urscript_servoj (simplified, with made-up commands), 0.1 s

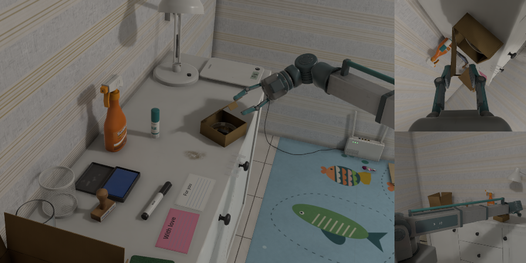R joints 36 86 154 154 66 -74 -138, 835 -317 902, 71 57 -40, -64 30 -71, 39. Torso joints 560. Camera 655 843 1619, 21 -79 -58, -95 -30 6
servoj([0.6228, 1.4987, 0.154, 0.154, 1.1578, -1.2918, -2.4115])
rq_move(152)
set_torso([0.560])

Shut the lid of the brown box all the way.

servoj([0.6078, 1.5003, 0.144, 0.144, 1.0075, -1.2949, -2.2286])
rq_move(130)
